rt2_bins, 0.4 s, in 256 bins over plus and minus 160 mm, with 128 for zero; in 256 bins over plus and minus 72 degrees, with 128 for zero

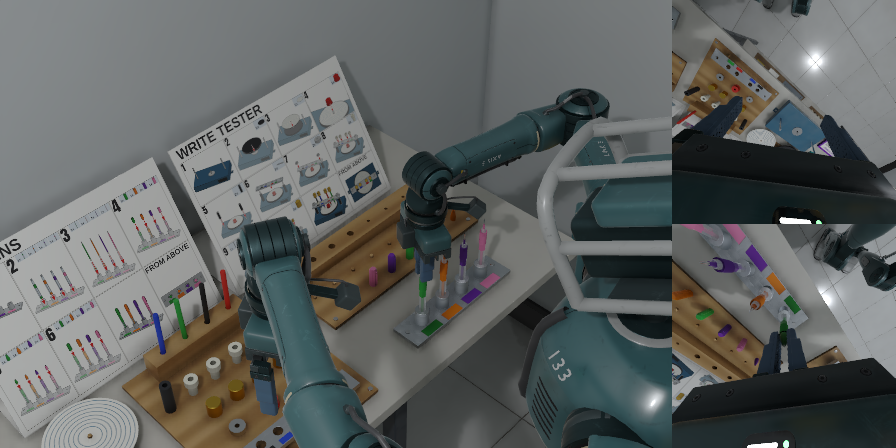R 360 -316 985, 0 0 -100, -56 83 0, 10. L 452 110 1203, 0 0 -100, 0 100 0, 110. Base. Camera 144 819 2134, 23 -71 -67, -96 -27 -4

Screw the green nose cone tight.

0 128 128 128 128 128 87 240 128 128 128 128 128 128 0 128 128 128
